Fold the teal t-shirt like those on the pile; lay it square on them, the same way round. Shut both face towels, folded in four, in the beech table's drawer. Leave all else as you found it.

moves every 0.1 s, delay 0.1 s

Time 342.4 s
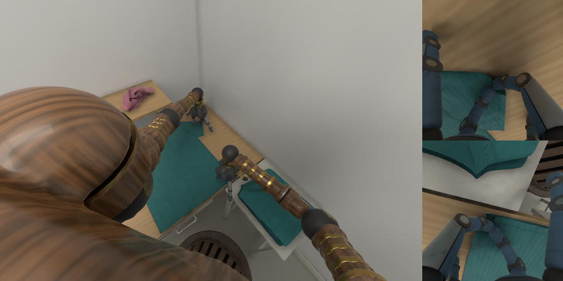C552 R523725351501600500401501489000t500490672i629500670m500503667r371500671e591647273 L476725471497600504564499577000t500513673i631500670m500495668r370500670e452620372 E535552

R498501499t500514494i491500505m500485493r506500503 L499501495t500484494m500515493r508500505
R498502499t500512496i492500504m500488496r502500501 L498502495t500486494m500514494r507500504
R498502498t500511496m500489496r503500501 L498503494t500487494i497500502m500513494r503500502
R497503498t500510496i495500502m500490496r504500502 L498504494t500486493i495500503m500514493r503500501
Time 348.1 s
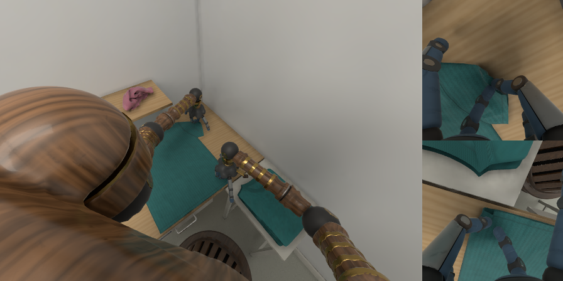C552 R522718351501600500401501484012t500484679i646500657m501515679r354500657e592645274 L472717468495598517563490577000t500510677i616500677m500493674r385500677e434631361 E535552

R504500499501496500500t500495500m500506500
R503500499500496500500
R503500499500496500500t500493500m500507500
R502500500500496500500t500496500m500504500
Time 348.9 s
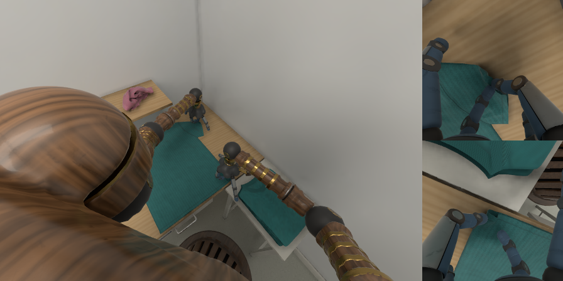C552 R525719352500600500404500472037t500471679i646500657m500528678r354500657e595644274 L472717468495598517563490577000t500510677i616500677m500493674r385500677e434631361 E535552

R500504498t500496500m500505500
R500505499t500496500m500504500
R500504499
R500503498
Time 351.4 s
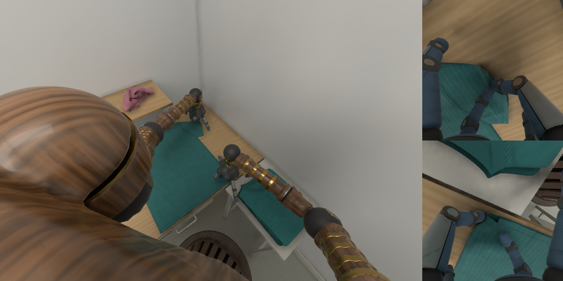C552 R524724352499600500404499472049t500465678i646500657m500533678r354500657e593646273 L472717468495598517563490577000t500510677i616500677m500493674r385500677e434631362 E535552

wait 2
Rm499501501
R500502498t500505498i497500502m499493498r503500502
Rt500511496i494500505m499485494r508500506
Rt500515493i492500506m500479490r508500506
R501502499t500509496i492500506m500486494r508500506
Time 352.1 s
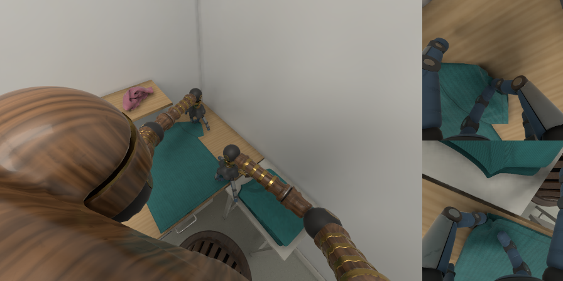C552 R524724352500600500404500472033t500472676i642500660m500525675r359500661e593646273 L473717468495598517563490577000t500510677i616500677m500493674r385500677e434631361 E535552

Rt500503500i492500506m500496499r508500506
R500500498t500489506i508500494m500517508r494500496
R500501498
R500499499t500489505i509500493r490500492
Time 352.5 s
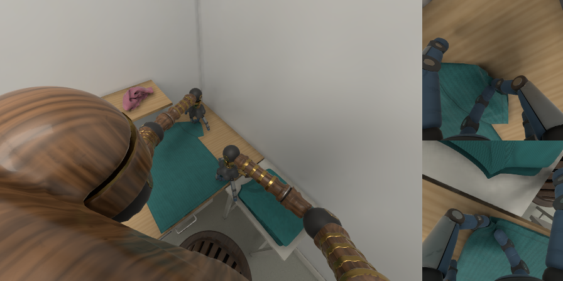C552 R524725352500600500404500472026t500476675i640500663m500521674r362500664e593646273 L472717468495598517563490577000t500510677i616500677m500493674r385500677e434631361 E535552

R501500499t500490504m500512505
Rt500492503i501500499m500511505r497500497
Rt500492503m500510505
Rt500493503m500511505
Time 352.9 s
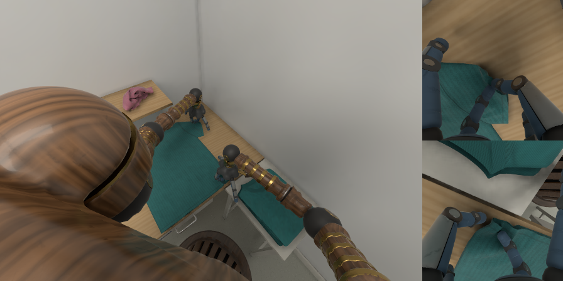C552 R525724352500600500404500472041t500468678i645500658m500529677r355500658e593646273 L472717468495598517563490577000t500510677i616500677m500493674r385500677e434631362 E535552

Rt500494503
Rt500499501m500505503
Rt500503499i499500501m500498500r501500501
R500503498t500509496i494500505m500490496r505500504
Rt500516492i492500506m500480490r507500506
Rt500521489i492500506m500472484r508500506
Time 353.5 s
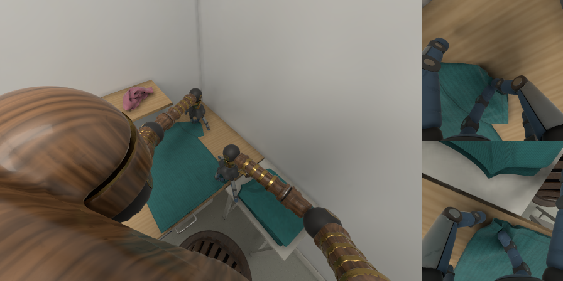C552 R524724352500600500404500472039t500469678i645500659m500527677r355500658e593646273 L472717468495598517563490577000t500510677i616500677m500493674r385500677e434631362 E535552

Ri492500506m500479488r508500506
Rt500504499i492500506m500494498r508500506
R500500499t500498503i492500505m500503504r508500505 L500498498
R500501499t500496504i492500505m500506506r508500505
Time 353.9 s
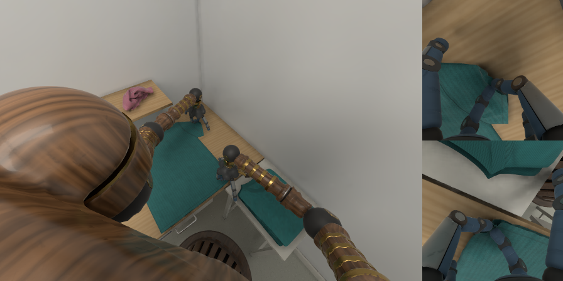C552 R524725351500600500404500472001t500486670i634500666m500507666r365500666e593646273 L472717468495598517563490577000t500510677i616500677m500493674r385500677e434631361 E535552

R500501499t500497504i492500505m500507506r508500505
R501501498t500499503i492500505m500504505r508500505
R501501498t500501503i492500504m500502504r507500504
R500502498t500499503i496500502m500502504
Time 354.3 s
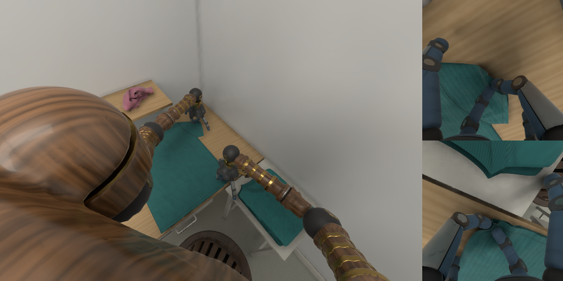C552 R524725352500600500404500472009t500484674i625500672m500512672r374500672e593646273 L472717468495598517563490577000t500510677i616500677m500493674r385500677e434631361 E535552

Rt500498503i503500498m500504504r498500499
Rt500497503i507500496r494500497
R500502498t500494503i511500494m500508504r489500494
Rt500490504i517500489m500512505r484500489
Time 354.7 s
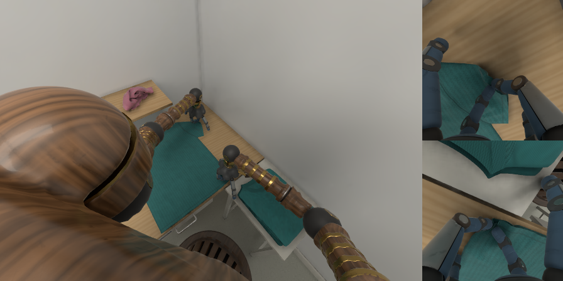C552 R524725352500600500404501472005t500486675i624500673m500511674r375500673e593646273 L472717468495598517563490577000t500510677i616500677m500493674r385500677e434631362 E535552

Rt500488504i518500488m500514505r483500487
Rt500488504m500515505r486500489
R501502498t500488504i508500494m500515505
Rt500488504m500515505
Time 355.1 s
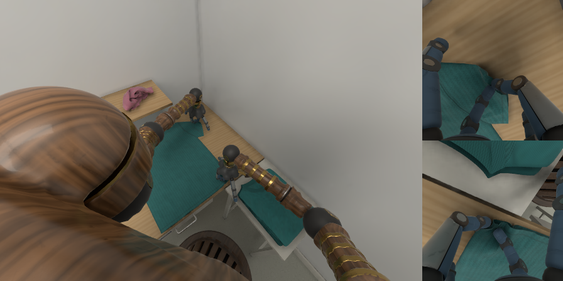C552 R524724352500600500404500472015t500482676i641500662m500516675r360500662e593646273 L473717468495598517563490577000t500510677i616500677m500493674r385500677e434631362 E535552

Rt500489503m500514505
Rt500495502m500509503
R500502498t500503500i500500499m500498500r502500502
Rt500512495i498500502m500486494r507500506
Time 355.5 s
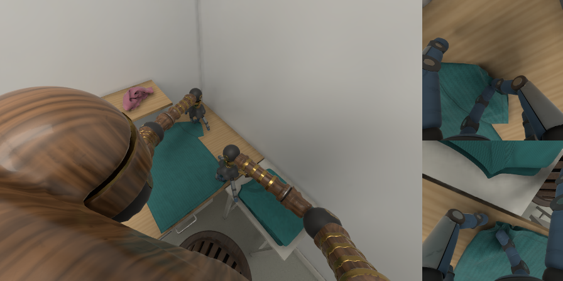C552 R524724352500600500404500472030t500474678i644500659m500524677r354500657e593646273 L473717468495598517563490577000t500510677i616500677m500493674r385500677e434631362 E535552

Rt500521489i495500504m500473485r507500506
Rt500521488i493500505m500472482r508500506
Rt500510495i492500506m500485491r508500506
R501500499t500502500i490500507m500496499r508500506
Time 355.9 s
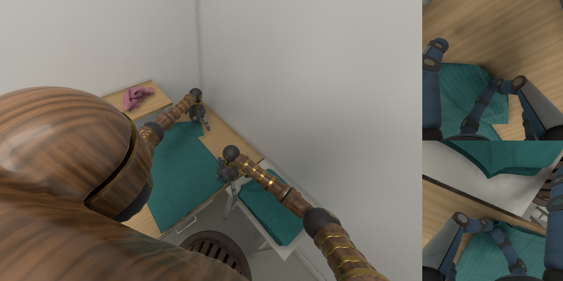C552 R524725351500600500404500472000t500488671i637500665m500508669r361500663e593646273 L472717468495598517563490577000t500510677i616500677m500493674r385500677e434631361 E535552

R501501499t500497503i492500505m500503503r508500505
R500501499t500495504i497500502m500507505r508500505
R500502499i503500498m500507506r508500505
Rt500496504i509500494m500506505r508500505
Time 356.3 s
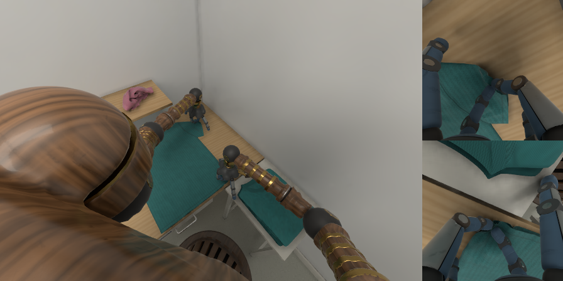C552 R524725352500600500404500472004t500487674i622500675m500510672r371500670e593646273 L472717468495598517563490577000t500510677i616500677m500493674r385500677e434631361 E535552

Ri511500493m500506505r502500501
R500502499t500495504i512500492m500507504r498500498
Rt500493504m500508505r491500494
Ri515500487m500509505r479500485
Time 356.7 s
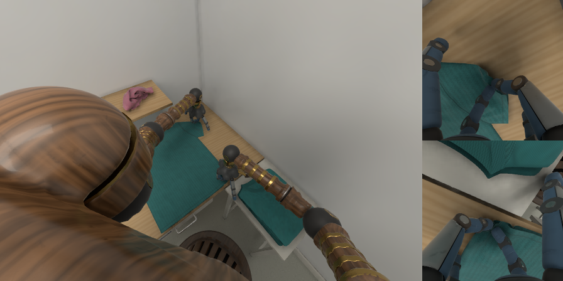C552 R524725352500600500404500472004t500488675i630500670m500511674r375500673e593646274 L472717468495598517563490577000t500510677i616500677m500493674r385500677e434631362 E535552

R501502498t500492505m500509506
Rt500495504i509500492m500507505
Rt500499501i504500497m500502501r496500497
R500503498t500507497i497500503m500491495r505500504
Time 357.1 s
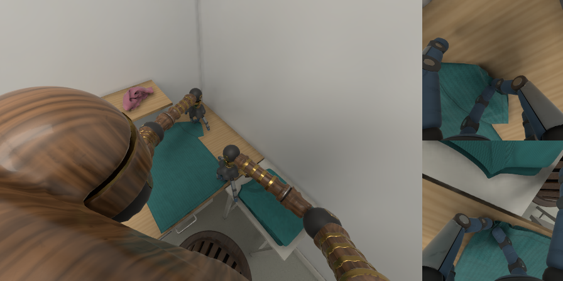C552 R524724352500600500404500472007t500486676i644500659m500513675r356500659e593646273 L473717468495598517563490577000t500510677i616500677m500493674r385500677e434631362 E535552

Rt500512493i492500506m500483489r508500506
R500502498t500514491i492500506m500480487r508500506
Rt500516489i492500506m500476482r508500506
Ri492500506r508500505
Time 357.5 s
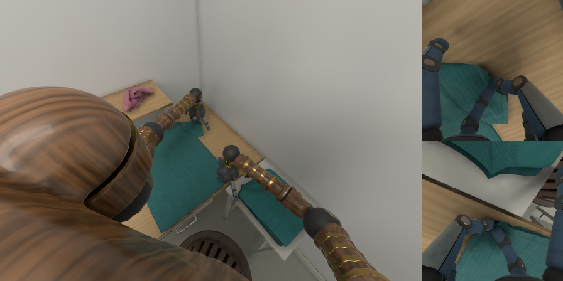C552 R525725352501600500404501472000t500490675i639500663m500509673r362500663e593646273 L472717468495598517563490577000t500510677i616500677m500493674r385500677e434631361 E535552

R500502498t500517489i492500505m500475482r508500505
Rt500517488i492500505m500475481r508500505
Ri492500505r508500505
R500503498i492500505m500474480r507500504
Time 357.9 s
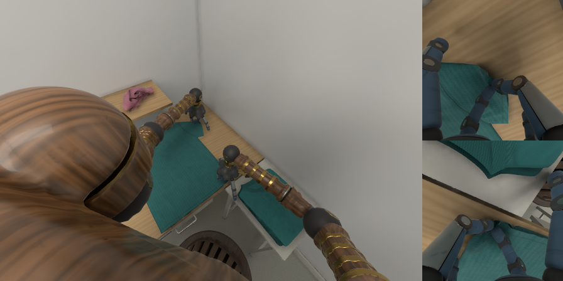C552 R525725352500600500404501472000t500490674i630500669m500509673r371500669e593646273 L472717468495598517563490577000t500510677i616500677m500493674r385500677e434631361 E535552

Rt500518488i491500505m500473480r508500504
Ri491500504r507500504
Ri493500503r506500503
Rr505500503
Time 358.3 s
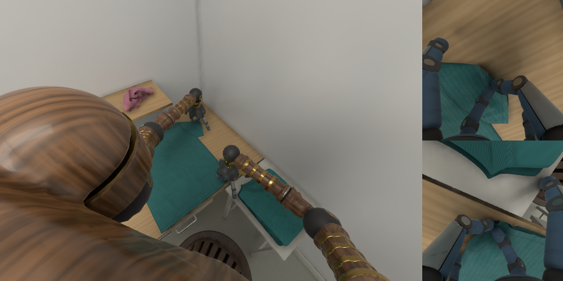C552 R525725352500600500404501472000t500490674i621500674m500509673r379500674e593646273 L472717468495598517563490577000t500510677i616500677m500493674r385500677e434631362 E535552

R500502498
hold
Rt500518487i499500501
R500503498
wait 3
R500501498 L498496497503501500500
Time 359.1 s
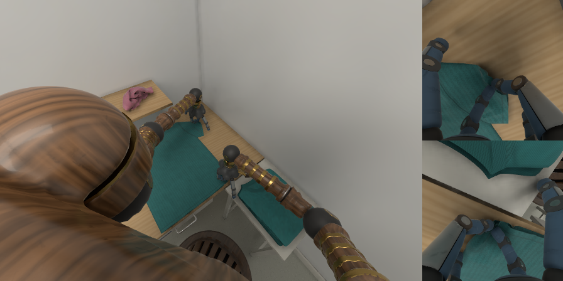C552 R525725352500600500404501472000t500490674i616500677m500509673r383500677e593646273 L472717468495598517563490577000t500510677i616500677m500493674r385500677e434631362 E535552

R500500498 L496492495505501501500e493512489
R501498498 L494490494506501501500e493515485
R501497498 L494489494507502501500e494515485
R501496498 L494490493507502502500e494515484
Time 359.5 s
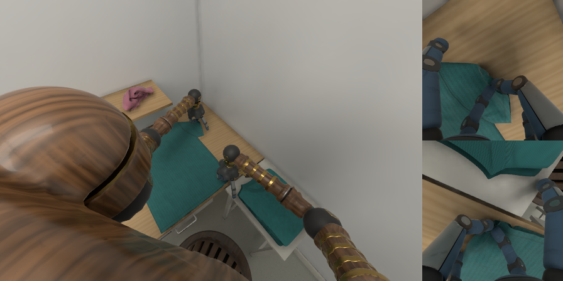C552 R525724351500600500404500472000t500490674i616500677m500509673r384500677e593646273 L470714467494597524564485575000t500510677i616500677m500493674r385500677e430636356 E535552

R500495498 L493491493507501502500e495516483
R500494499 L492490493507501502500e497518480
R501493499 L492489492508502501500e501520477
R501493498500499500500 L491490491508501501500e503522474
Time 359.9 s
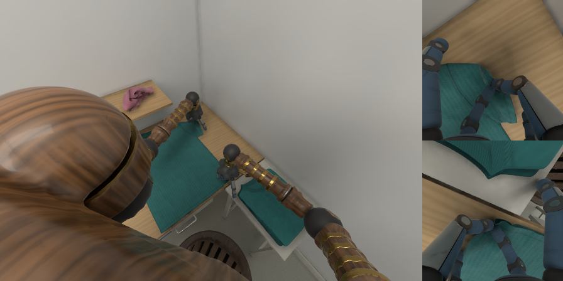C552 R525722351500600500404500472000t500490674i616500677m500509673r384500677e594646273 L467709465493593535566478572000t500510677i616500677m500493674r385500677e427644347 E535552

R500493498501498499500 L490491491508500500500e505523473
R499493497502497497500 L489491490508500499500e508524471
R498492496502496497500 L487490490509500498500e510523469
R496492495502495497500 L487490489509499498500e511522468
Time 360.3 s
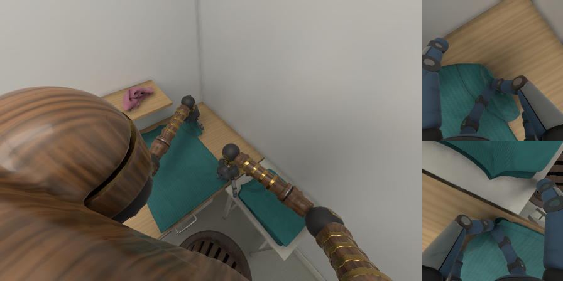C552 R525719351503600502405503468000t500490674i616500677m500509673r384500677e594645274 L462705462494588546567469568000t500510677i616500677m500493674r385500677e428654334 E535552

R496492495502495496500 L485491488509499498500
R496491495502496496500 L485491487510499497500
R495490495502496496500 L484491486510499497500
R494490493503495496500 L484493486509499497500
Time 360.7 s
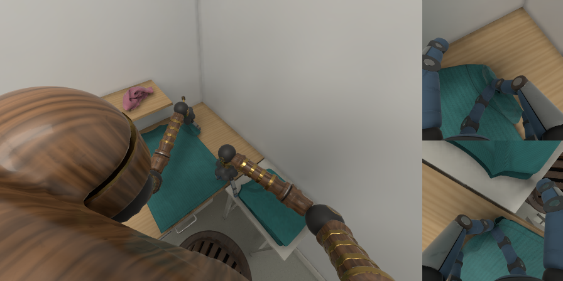C552 R523716350507600505408509463000t500490674i616500677m500509673r384500677e595643275 L457702458497582557564458564000t500510677i616500677m500493674r385500677e432664319 E535552

R493491492503495495500 L483494486508499497500
R491490491502494494500 L482494485507499496500
R489489490502493494500 L480494484506499496500
R486489488503493494500 L480495484506499495500
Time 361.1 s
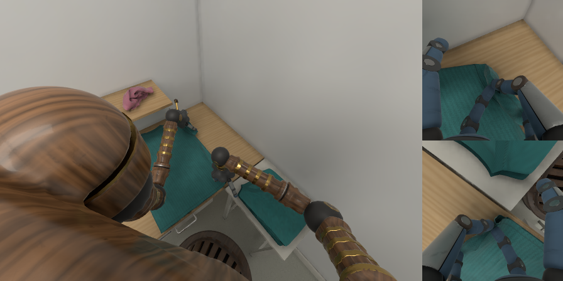C552 R520711347515598510413518455000t500490674i616500677m500509673r384500677e594642278 L448698452501574567560446559000t500510677i616500677m500493674r385500677e437670305 E535552

R485489487503494493500 L480495483506499495500
R484490486503494493500 L479496483506499495500
R484492486503493493500 L478497483506499495500
R484495486503493494500 L479498483505499495500
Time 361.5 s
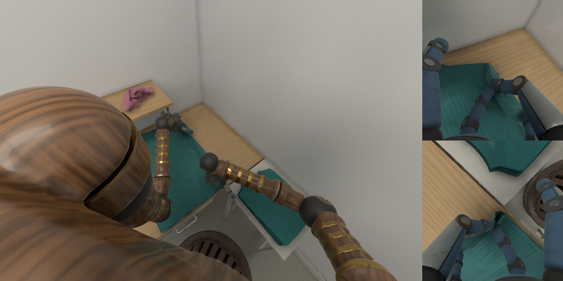C552 R513707342524596517420529447000t500490675i616500677m500509673r384500677e590640282 L439697445506568573555437554000t500510677i616500677m500493674r385500677e445674294 E535552

R485498487502494495500 L479499483503500495500
R487500488503495495500 L479500483502501495500
R486502488503495496500 L479503483501502495500t500480485
R487503488503495496500 L479504484500502495500m500525480
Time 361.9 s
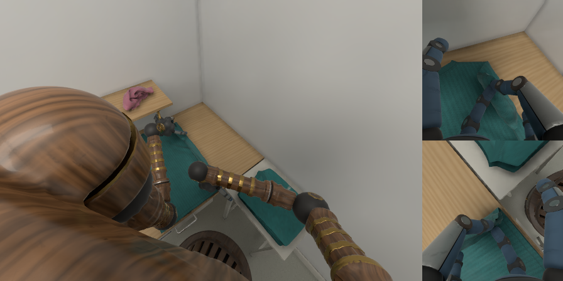C552 R507707337529593523428538442000t500490675i616500677m500509673r384500677e585639285 L430697438511563576550430551000t500508676i616500677m500496672r385500677e451675287 E535552

R487504488503495496500 L480505484500502495500
R488505489503495497500 L480505484500502495500
R489505490503495497500 L481505485500503495500
R491504490503496497500 L481506485500503496500
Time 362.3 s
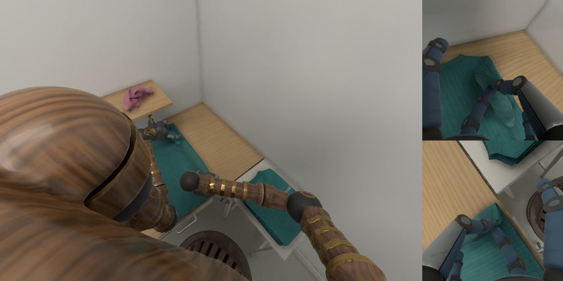C552 R502709333532590530435544438000t500490675i616500677m500509673r384500677e580639286 L421699432519562576546426549000t500509676i616500677m499496673r385500677e452675286 E535552

R491504491503497497500 L481506486500503496500
R492506492503497498500 L482507486500503495500
R493507493503497498500 L483507486500503495500
R494506493503497498500 L484509486500503496500e494499505
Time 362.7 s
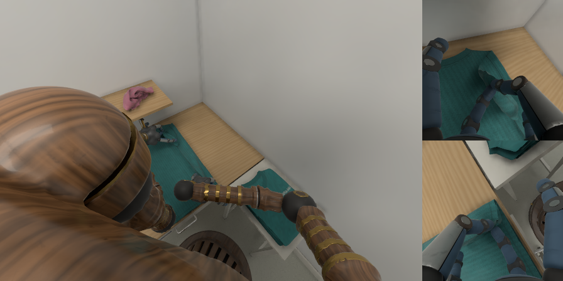C552 R498711330534587535440549437000t500490675i616500677m500509673r384500677e576640287 L413703426526560575543423547000t500509676i616500677m499496673r385500677e450675285 E535552

R495506494502498498500 L484509486499503496500
R495507494502498498500 L484511485499504496500
R495507494502497498500 L484510486500504496500
R495506495502498499500 L485509488500503497500
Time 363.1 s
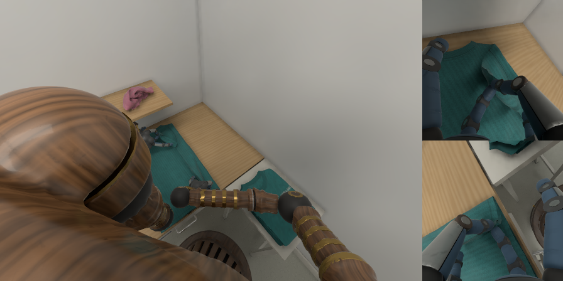C552 R495714328536585540444553437000t500490675i616500677m500509673r384500677e573641286 L407707421534559573541421545000t500509676i616500677m499496672r385500677e448675287 E535552

R496506495501498499500 L485508489499503497500
R496506495501498499500 L487508489499503497500
R496506496501498499500e495498502 L487508489499503498500
R497506496501498500500 L488507490499503498500
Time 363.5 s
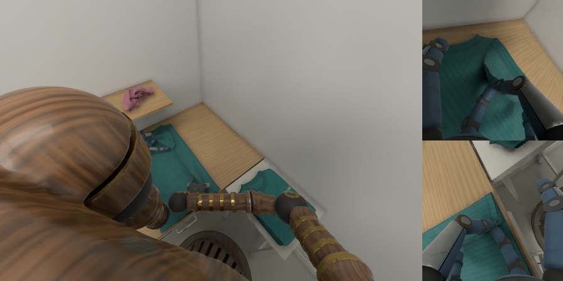C552 R493717326536583542447556436000t500490675i616500677m500509673r384500677e570642286 L401711416540558571539419544000t500509676i616500677m499496673r385500677e444674288 E535552

R498505496501498500500 L489507491499503498500
R498505496 L490507491499502498500
R497505497501499499500 L490506492499502499500
L494504494
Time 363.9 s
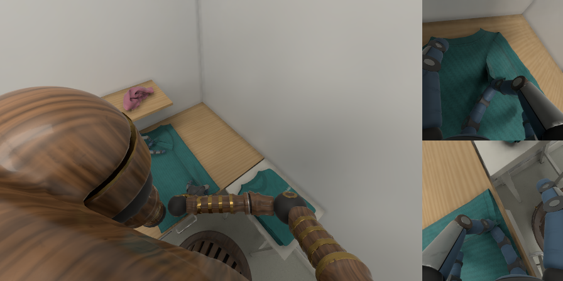C552 R492720326536582544448557436000t500490675i616500677m500509673r384500677e569642286 L396715412544557569539418543000t500509676i616500677m499496672r385500677e440673290 E535552

L499501497500501500500
Lt500504503i530500481m501491506r470500481
Lt500501503m501494506
Lr474500483
